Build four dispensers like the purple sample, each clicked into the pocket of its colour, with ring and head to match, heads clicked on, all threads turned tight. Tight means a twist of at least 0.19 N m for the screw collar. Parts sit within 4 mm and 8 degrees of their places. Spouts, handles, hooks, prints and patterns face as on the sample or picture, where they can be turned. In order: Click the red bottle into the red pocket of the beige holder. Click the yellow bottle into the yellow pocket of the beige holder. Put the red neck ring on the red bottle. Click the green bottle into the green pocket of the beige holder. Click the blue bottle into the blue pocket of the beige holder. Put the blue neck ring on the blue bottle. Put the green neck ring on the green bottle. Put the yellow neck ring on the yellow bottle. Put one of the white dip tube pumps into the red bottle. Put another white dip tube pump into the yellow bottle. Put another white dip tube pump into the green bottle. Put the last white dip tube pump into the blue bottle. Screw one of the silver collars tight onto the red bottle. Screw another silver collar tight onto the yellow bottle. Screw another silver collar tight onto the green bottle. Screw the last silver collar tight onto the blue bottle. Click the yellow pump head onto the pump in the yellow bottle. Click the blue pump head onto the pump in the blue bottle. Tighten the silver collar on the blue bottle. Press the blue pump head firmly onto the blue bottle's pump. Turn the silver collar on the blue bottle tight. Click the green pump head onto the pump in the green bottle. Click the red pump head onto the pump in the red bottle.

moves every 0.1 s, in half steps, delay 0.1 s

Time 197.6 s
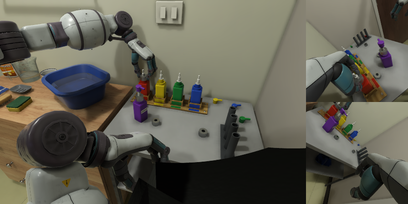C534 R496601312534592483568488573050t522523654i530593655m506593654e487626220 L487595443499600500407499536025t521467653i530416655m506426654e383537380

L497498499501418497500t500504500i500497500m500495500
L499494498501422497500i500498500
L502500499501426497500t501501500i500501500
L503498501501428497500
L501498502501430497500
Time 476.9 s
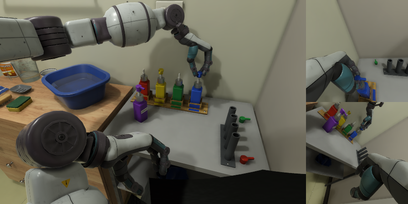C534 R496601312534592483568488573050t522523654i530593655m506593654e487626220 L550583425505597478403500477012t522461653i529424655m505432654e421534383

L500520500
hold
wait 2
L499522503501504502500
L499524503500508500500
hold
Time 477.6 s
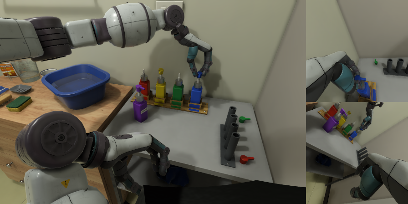C534 R495601312534592483568488573050t522523654i530593655m506593654e487626220 L550584425505597478403500477012t523461653i530424655m505433654e421535383

hold
L498516501501502502500
hold
Lt502463484i499528488m501511494
hold
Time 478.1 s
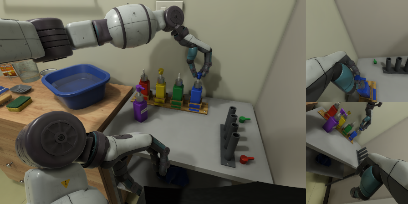C534 R495601312534592483568488573050t522523654i530593655m506593654e487626220 L550584426505598478402501481011t523461653i529424655m505433654e422536382

hold
L498520501t502463485i505527489m502510495
L498524501e500500500
Lt500464485i505529488e500500500
L500524500499500503500t502463484i505527489
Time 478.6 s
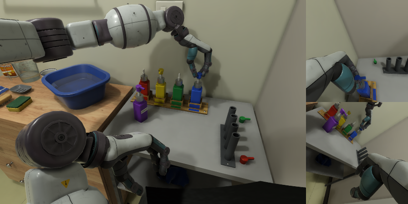C534 R495601312534592483568488573050t522523654i530593655m506593654e487626220 L550585426505598478402501481012t524460653i525423654m506433654e422535382

hold
hold
hold
hold
L503516496
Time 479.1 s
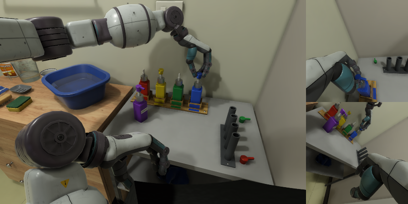C534 R495601312535592483568488573050t522523654i530593655m506593654e487626220 L549585426505597478402500480007t523458652i535424655m507438651e422535383

L503512496
L503508496
L503506496
L503504496
hold
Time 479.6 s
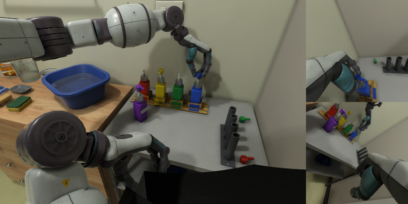C534 R495601312534592483568488573050t522523654i530593655m506593654e487626220 L549585426504597478402500480007t522458652i535424655m507437652e422534383

hold
L501506497
L497506499
hold
hold
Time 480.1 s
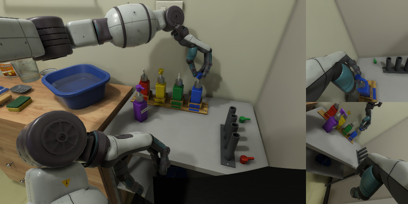C534 R496601312534592483568488573050t522523654i530593655m506593654e487626220 L549585426504598478402500480007t521458652i535424655m507437652e422534383

Lt506466486i494526489m500508496
hold
hold
L500506500500490500500
L498506501500478500500t505467486i498530488m501507496
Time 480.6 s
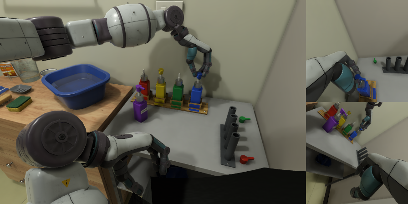C534 R496601312534592483568488573050t522523654i530593655m506593654e487626220 L549585426504597478402500481007t522457652i531422655m506437652e421535383

L497506499500472500500
L497506499500470500500
L499504498500474500500m500502499
L499506498500478500500
L500506500500486500500
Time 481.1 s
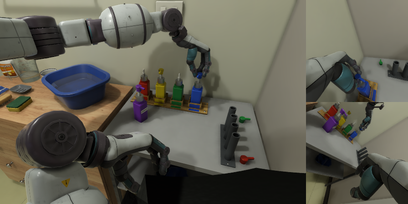C534 R495601312534592483568488573050t522523654i530593655m506593654e487626220 L549585426509597480409500458002t519454651i537423655m506442649e414533383

hold
hold
Lt510470487i492529487
hold
hold
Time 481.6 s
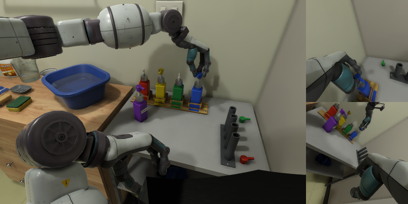C534 R496601312534592483568488573050t522523654i530593655m506593654e487626220 L549585426510597480411500454001t519454651i539423655m506441650e414533383

hold
L499504498500490500500t512471487i486527488m500502499e493492503
L499504498500480500500e486488504
L497506499500472500500t514472487i490530486
L497506499500470500500i501534487m500496502
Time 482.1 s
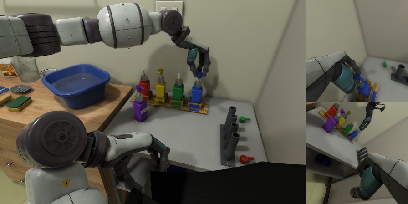C534 R496601312534592483568488573050t522523654i530593655m506593654e487626220 L549584426512597481415500448001t521453651i528417656m506445648e412532384

L497506499500468500500t506471487m500492504
L499506498501468502500t504471487i501538484m500494504
L499506498499472503500t503473488i494536485m500501499
L499506498498478501500
L497506499500486500500
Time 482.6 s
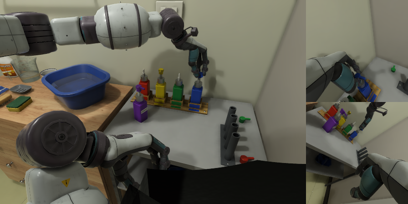C534 R496601312534592483568488573050t522523654i530593655m506593654e487626220 L548585425517597484433500426003t523453651i534419656m506441650e410531384

L498506501
hold
hold
hold
L500506500501510502500
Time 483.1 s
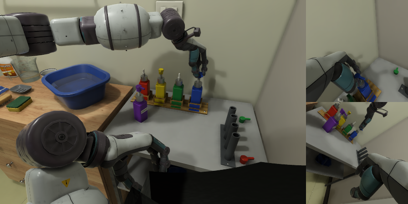C534 R496601312534592483568488573050t522523654i530593655m506593654e487626220 L548585425518597486436500423002t522453651i534419656m506441649e410531384

L501506502501520502500
L502506504500528500500e504494500
L502506504498530501500
L501506502498532501500
L503506501500532500500
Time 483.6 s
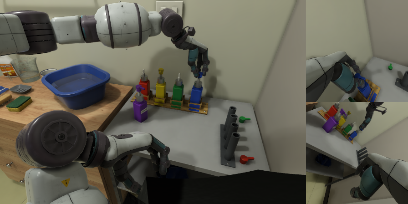C534 R495601312534592483568488573050t522523654i530593655m506593654e487626220 L549585426514597482422500438002t522453651i534419656m506442649e411530384

L501506502500532500500
L501506502500530500500
L501506502500528500500t507472488i495536485m500500501
L503506501501524502500
L503506501499514503500
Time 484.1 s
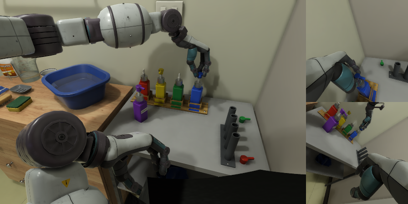C534 R495601312534592483568488573050t522523654i530593655m506593654e487626220 L549585426509597480408501462003t523454651i530418656m506443649e415533383

Li499534486m500498501
hold
Lt504471487m500495502
hold
Lt501472487m500493504
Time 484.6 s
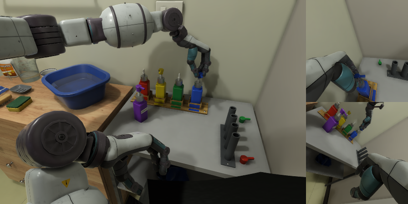C534 R495601312534592483568488573050t522523654i530593655m506593654e487626220 L549585426508597479407500464002t526454651i525417656m507446647e416533383

L498506501500502500500
L499506503500512500500
L499506503501522502500t499472488i504536486
L503508501501528502500
L503508501501532502500t498473488i501539484
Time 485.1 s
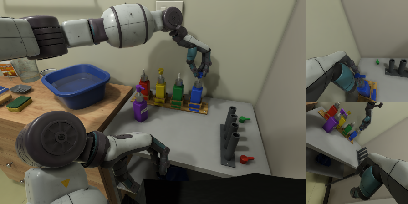C534 R495601312534592483568488573050t522523654i530593655m506593654e487626220 L549585426506597478403500476001t520453651i539422655m507440650e419534383

L504506500500534500500t505473489i490530488m500501500e540498496
L504506500500534500500t509474489i490528488m500504498
L503506501501530502500m500500501
L501506502501524502500i495535485
Li492532486
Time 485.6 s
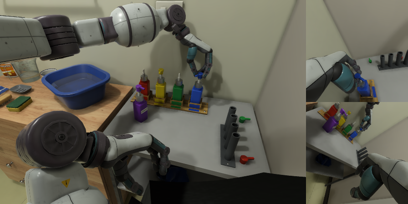C534 R496601312534592483568488573050t522523654i530593655m506593654e487626220 L549585426500598478400500502001t519453651i537421656m506441650e429534382

L500506500499506503500
hold
hold
L500506500500500500500t509473489m500500499
hold
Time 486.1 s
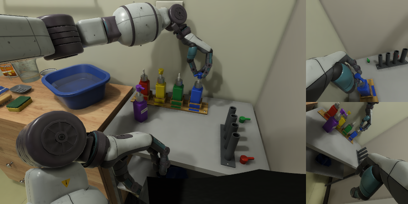C534 R496601312534592483568488573050t522523654i530593655m506593654e487626220 L549585426499597477400500505001t519453650i538422655m506441651e431533382

L500506500500498500500
L500506500500492500500
L500506500500486500500
L499506498500482500500t510474489i491532486m500501500
L500506500500482500500
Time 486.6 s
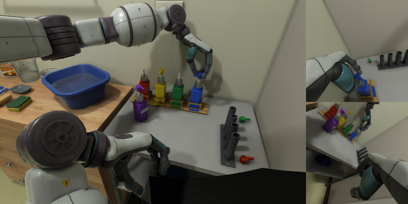C534 R496601312534592483568488573050t522523654i530593655m506593654e487626220 L549585426501597477400500496001t519453651i536421656m506441650e427534382

L498506501t512474489i493532486
L500506500500496500500t507473488m500494503
Lt504473488i503537485m500491505
Lt503473488i497538484m500495503
hold
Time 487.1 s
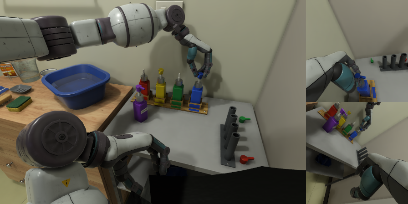C534 R496601312534592483568488573050t522523654i530593655m506593654e487626220 L549585426502597477400500491003t525454651i531418656m507443649e425534382

Lt503473488i498536485m500497502
Li495536484m500498501
L501500502
Li497534485
L500502500
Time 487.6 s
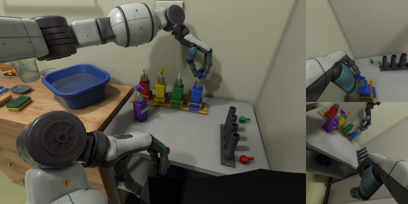C534 R496601312534592483568488573050t522523654i530593655m506593654e487626220 L549584426502597477400500491003t524454651i530418656m507443649e425534382

hold
Lt501472488i503537485m499493504
hold
Lt499479492i502529490m500494504
L500504500t502493498i495510497m500501499
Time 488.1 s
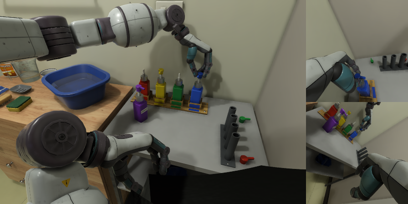C534 R496601312534592483568488573050t522523654i530593655m506593654e487626220 L549584426502597477400500491003t522454651i534419656m506442650e425534382

L500506500t504501500i494498500m501504497
Li497498500m500502498
Lt502501500m500500499
Li499499500m500499500
Lt500502500i498498500m500496501
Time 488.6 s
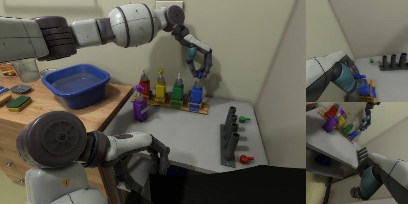C534 R496601312534592483568488573050t522523654i530593655m506593654e487626220 L549585426502597477400500491007t526457652i527415656m507445647e425534382

Lt498508500i498495498m500486503
Lt496513501i500493498m500478505
Lt496510501i503497499m500480505
Lt497505501i504501500m499484504
Li503504500
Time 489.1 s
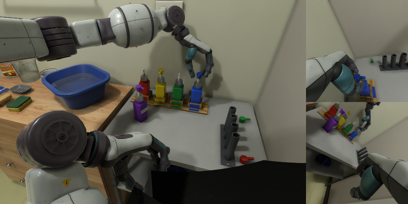C534 R496601312534592483568488573050t522523654i530593655m506593654e487626220 L549585426502597477400500491032t523468653i528409654m507422652e425535382

Li501504500
Li500504500m500498501
L500502500503500501500t499503500i501500500m500496500
L501504497509500500500t499504500i500498500m500495500
L503504492516500501500m500496500
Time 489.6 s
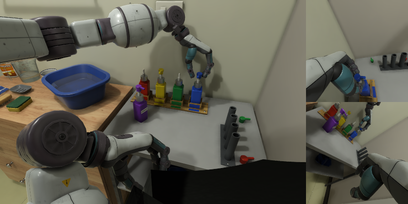C534 R496601312534592483568488573050t522523654i530593655m506593654e487626220 L549585426502598479400500491035t522470653i530414655m506415654e425534382

L502506490519500502500i500498500
L502506490521500503500
L503506492521500501500
L503506492521500501500
L500516496513500500500
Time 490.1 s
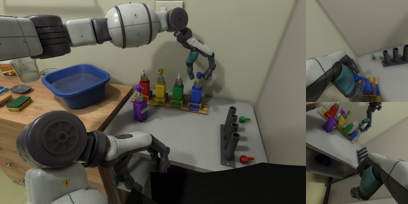C534 R496601312534592483568488573050t522523654i530593655m506593654e487626220 L550587424500600496400500491040t521472653i530411655m506412654e421533383

L501524497
L500534500
L503534501e504510498
L500528500
L500516500
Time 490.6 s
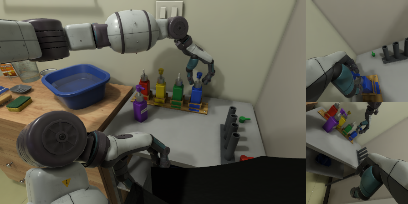C534 R496601312534592483568488573050t522523654i530593655m506593654e487626220 L550594424500600500400500491040t521472653i530411655m506412654e419535383

hold
L500502500
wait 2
Lt500497500i500503500m500503500
Lt500495500i500505500m500504500
Lm500505500
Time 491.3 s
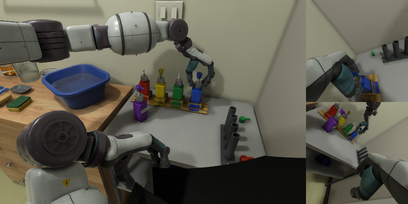C534 R496601312534592483568488573050t522523654i530593655m506593654e487626220 L550595424500600500400500491038t521471653i530412655m506413654e419536382

Lt500496500i500505500m500504500
Lt500497500i500505500m500504500
Lt500497500i500505500m500504500
Lt500497500i500505500m500504500
Lt500501500i500499500m500505500
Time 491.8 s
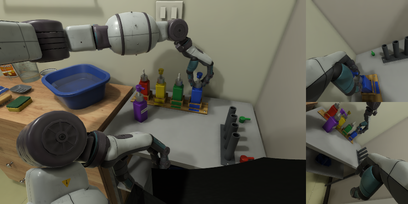C534 R496601312534592483568488573050t522523654i530593655m506593654e487626220 L550595424500600500400500491027t521467653i530419655m506419654e419536382

Lt500499500i500501500m500499500
Lt501485496i500510497m500503498
Lt502476493i500516495m500506497
L500506500t502480495i499513496m500506498
L500510500t503478494i499516495m501507498
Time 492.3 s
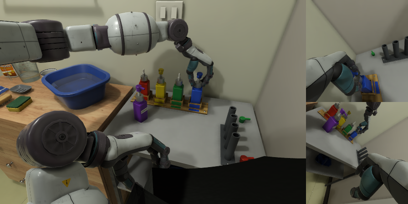C534 R496601312534592483568488573050t522523654i530593655m506593654e487626220 L550596424500600500400500491023t521465653i530421654m505421654e419536382

L500514500t503474492i499518494m501508497
L500518500t504470490i499520493m501509497
L498522501t504467488i499522492m500510496
L501524502t505462485i499524491m500511496
hold
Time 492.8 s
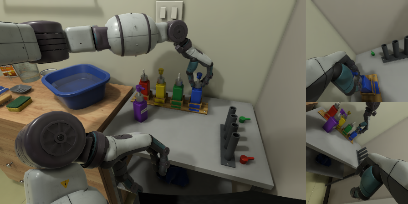C534 R495601312534592483568488573050t522523654i530593655m506593654e487626220 L550596424501600500400501491022t521465653i530422654m505422653e419537382

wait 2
L499520503
L499514503
L499510503
L499508503
hold
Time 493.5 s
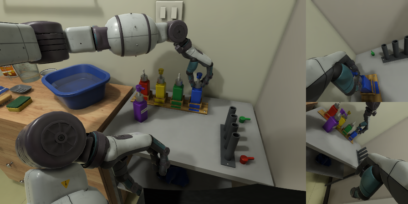C534 R495601312534592483568488573050t522523654i530593655m506593654e487626220 L550596424500600500400500492022t521464653i530422654m505422653e419537382

L501508502
hold
hold
L499506503
L498506501
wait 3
L500500500500500500500
hold
hold
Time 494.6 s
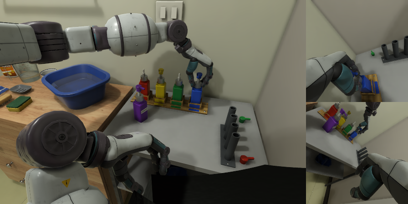C534 R496601312534592483568488573050t522523654i530593655m506593654e487626220 L550596424501600500400501492022t521464653i530422654m505422654e419537382

hold
L498504501t502477493i500515495m501507497
L498506501499498503500t500496499i500503499m500501499
Lt500501500i500499500m500499500
hold
Lt500501500i499500500
Li499500500m500499500
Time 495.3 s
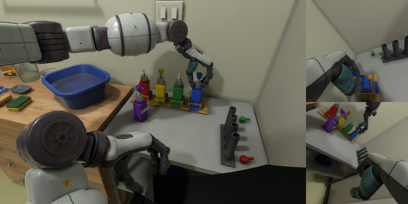C534 R496601312534592483568488573050t522523654i530593655m506593654e487626220 L550596424500600500400500491026t521466653i530419655m505420654e419537382

Lt500504500i500497500m500496500
Lt500508500i500492500m500491500
L498502501500502500500i500491499m501490500
L500500500t500504500i500494499m501495500
Lt501500500i500499500
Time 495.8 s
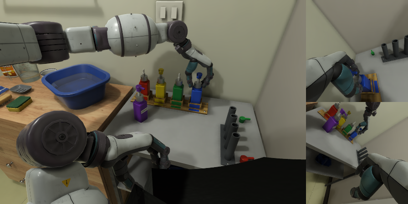C534 R496601312534592483568488573050t522523654i530593655m506593654e487626220 L549597424500600500400500491040t521473653i530412655m505412654e419537382

Lm500501501
hold
Le498478505
Le498456510
L500498500e499446512
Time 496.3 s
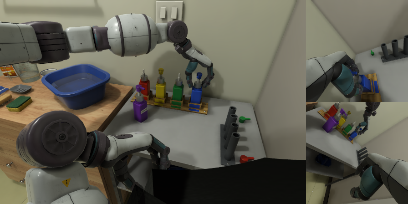C534 R496601312534592483568488573050t522523654i530593655m506593654e487626220 L549597424500600500400500492041t522473653i530411654m505411655e419536383

Le502448510
L502502499e504450509
Le505452506
hold
hold
